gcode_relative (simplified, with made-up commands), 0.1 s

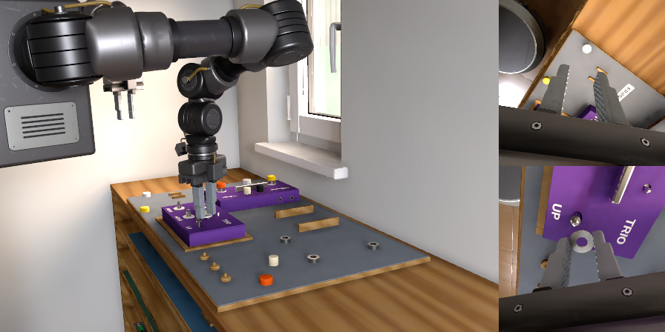R 386 -130 85, 0 0 -100, 97 26 0, 26. L 450 375 263, 0 0 -100, 99 14 0, 30. Base. Camera -218 -1070 420, 60 77 -21, 78 -62 -4

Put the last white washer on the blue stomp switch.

T1 G91 G1 X-1.5 Y3.4 Z-0.1 A1.5 B0.3 C0.0 S0.0
